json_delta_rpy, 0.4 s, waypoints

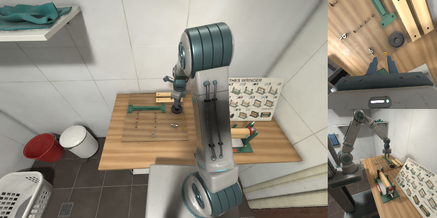R 530 81 959, 0 0 -100, 89 -46 0, 28. Base. Camera -1 152 1567, 62 1 -78, 2 -100 0

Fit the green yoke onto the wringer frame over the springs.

{"arm": {"position": {"x": 50.7, "y": 141.7, "z": -25.3}, "rotation": {"roll": 0.1, "pitch": -0.1, "yaw": 20.3}}}
